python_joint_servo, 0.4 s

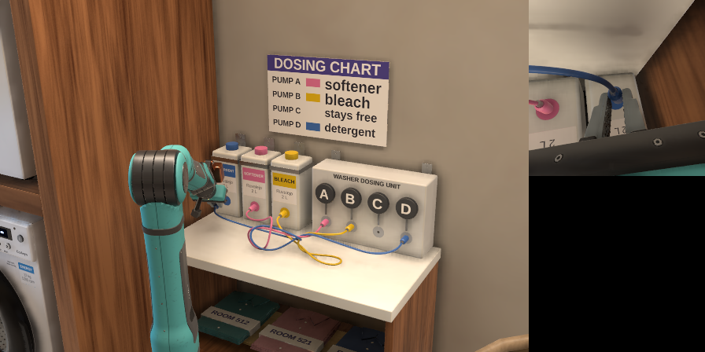R joints -36 -10 124 -24 19 30, 588 344 78, 67 32 -67, -43 90 0, 16. Camera -843 -1021 859, 74 59 -33, 62 -78 -3
arm.servo_j([-0.626, -0.168, 2.164, -0.424, 0.339, 0.522])
arm.gripper.move(0.016)

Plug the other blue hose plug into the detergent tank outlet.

arm.servo_j([-0.721, -0.094, 2.109, -0.892, 0.549, 1.216])
arm.gripper.move(0.000)
